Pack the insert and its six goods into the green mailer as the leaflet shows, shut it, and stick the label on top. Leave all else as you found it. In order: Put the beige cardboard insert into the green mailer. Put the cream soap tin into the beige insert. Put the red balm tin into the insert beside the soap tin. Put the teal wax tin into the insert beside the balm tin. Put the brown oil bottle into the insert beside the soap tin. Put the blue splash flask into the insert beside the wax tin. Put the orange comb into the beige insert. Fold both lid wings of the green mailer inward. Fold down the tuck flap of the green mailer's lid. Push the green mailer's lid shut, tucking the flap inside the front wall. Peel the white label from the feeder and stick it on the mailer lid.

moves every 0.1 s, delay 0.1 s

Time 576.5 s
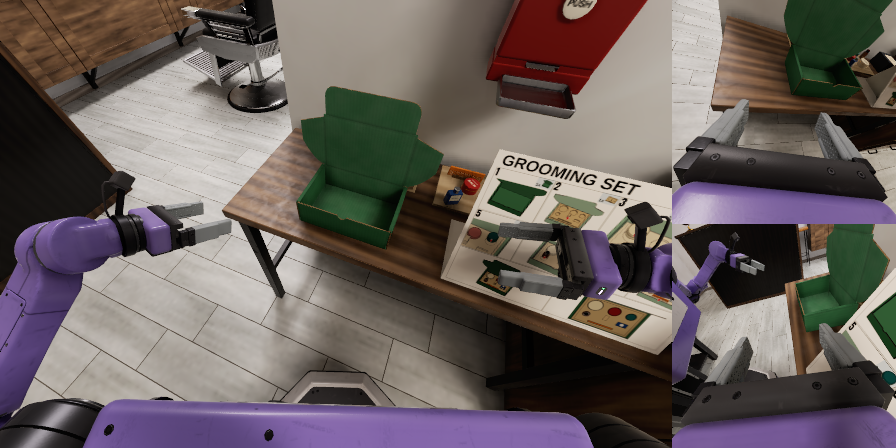C553 R568597306411531534538506592094e624595205 L436607333559549564579483441094e377616226 E501553

hold
R500499500 L500499500
R500495500e500495500 L500495500e500495500
R500490500e500490500 L500489500e500490500
R500483500e500482500 L500483500e500483500
R500477500e500477500 L500477500e500477500
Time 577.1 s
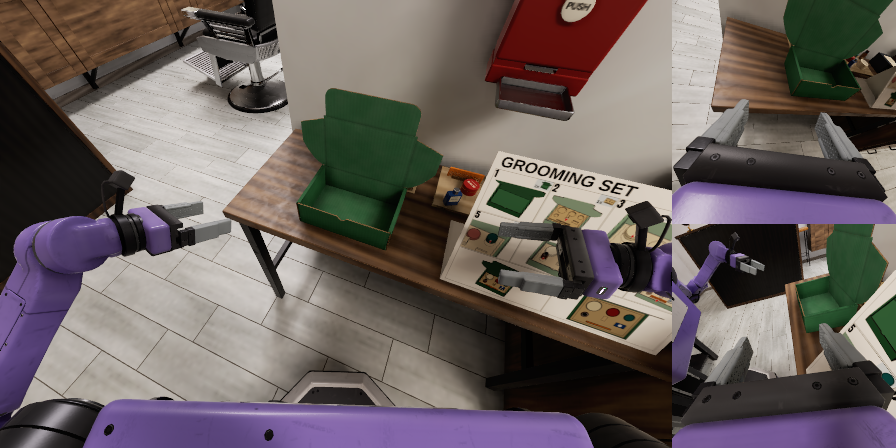C553 R568596306411531534538506592094e624596205 L436607333559549564579483441094e377616226 E501553

R500471500e500473500 L500472500e499472501
R500466500e501471501 L500466500e498469502
R500466500e501470501 L500466500e498469502
R500468500e500471500 L500467500e499471502
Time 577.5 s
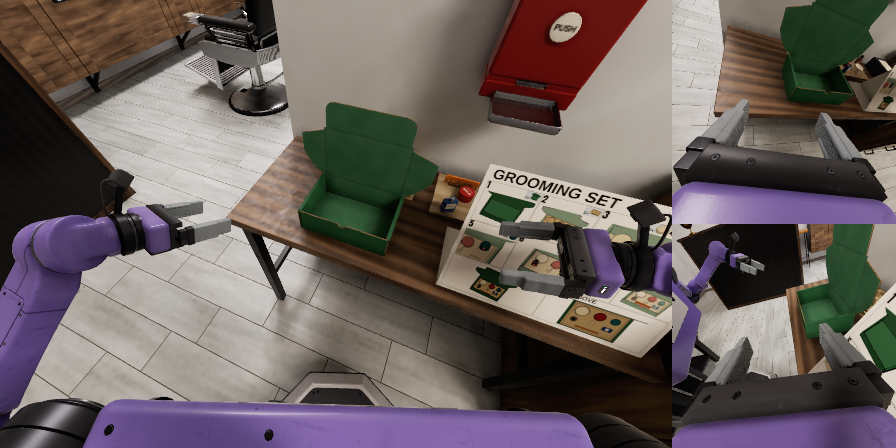C553 R568595306411531534538506592094e624596205 L436606333559549564579483441094e377616226 E501553

R500470500e500471500 L500470500e500472500
R500471500e500471500 L500471500e500472500
R500472500e500472500 L500473500e500472499
R500473500e500472499 L500473500e500472499
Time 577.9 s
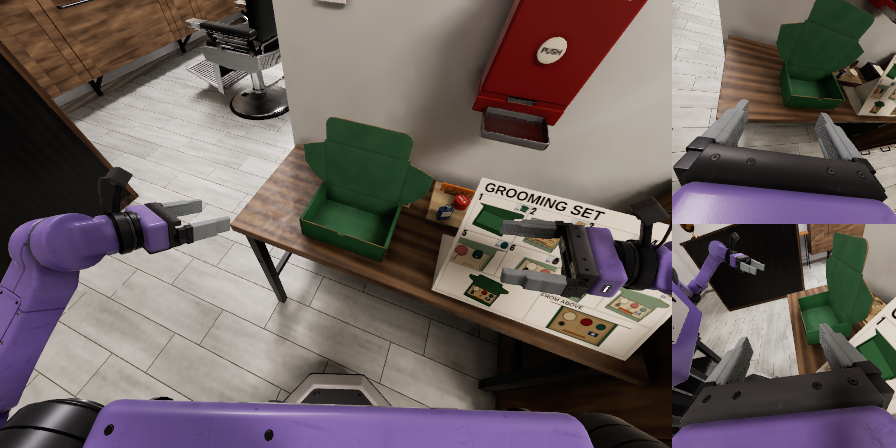C553 R568595306411531534538506592094e624596205 L436605333559549564579483441094e377616227 E501553

R500472500e500472500 L500472500e500472499
R500471500e500472500 L500471500e500471500
R500471500e500471500 L500471500e500472500
R500472500e500472499 L500472500e501472499
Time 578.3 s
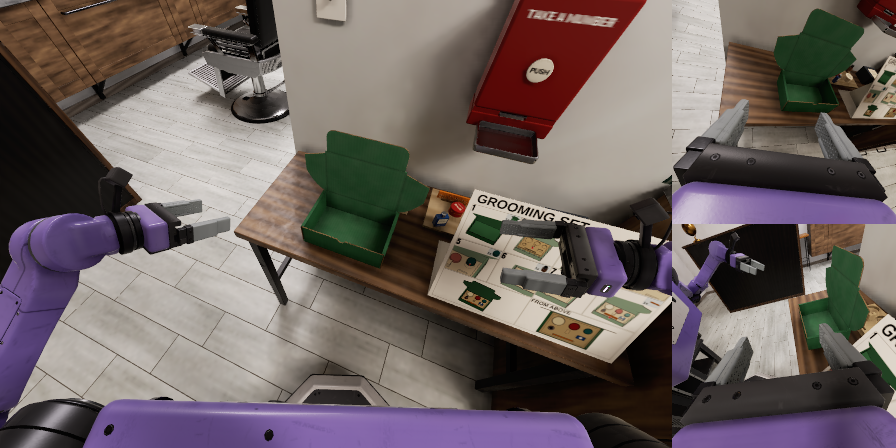C553 R568595306411531534538506592094e624596205 L436606333559549564579483441094e377616227 E501553

R500471500e500470500 L500470500e500471500
R500471500e500471499 L500471500e500471499
R500471500e500471500 L500471500e500471500
R500472500e500471500 L500472500e500471499
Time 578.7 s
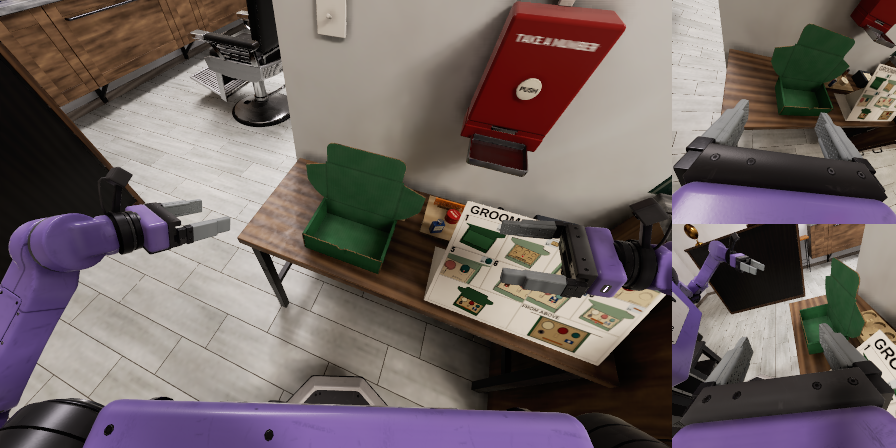C553 R568595306411531534538506592094e624596205 L436605333559549564579483441094e377616227 E501553

R500471500e500471500 L500471500e500471500
R500471500e500471499 L500471500e500471500
R500471499e500471500 L500472500e500472500
R500473499e500472500 L500473500e500473499
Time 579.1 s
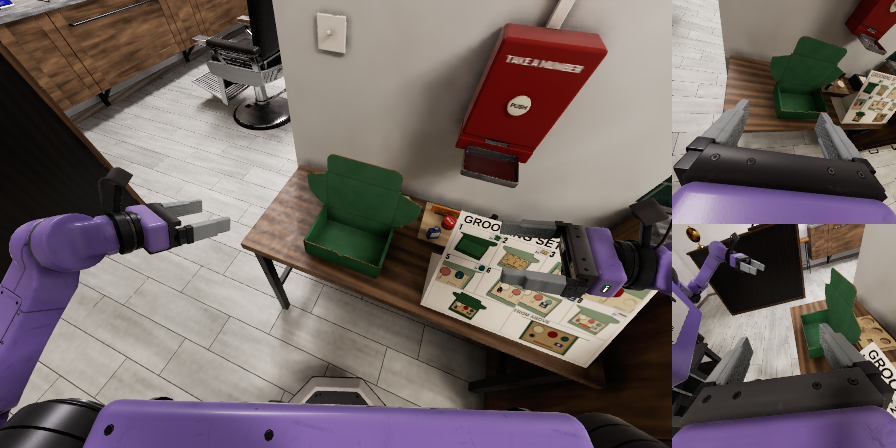C553 R568595306411531534538506592094e624595205 L436606333559549564579483441094e377615227 E501553

R500473500e500473500 L500473500e500473499
R500473500e500473500 L500473500e500473499
R500474500e500473500 L500474500e501473499
R500478500e499473499 L500478500e502474497
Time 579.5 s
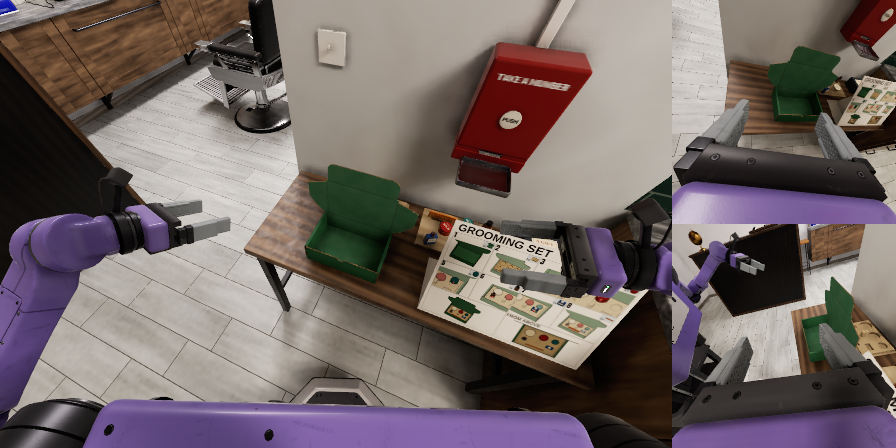C553 R568595306411531534538506592094e624596205 L436606333559549564579483441094e377616227 E501553

R499484500e499479499 L500484500e502480497
hold
R500496500 L500496500
hold
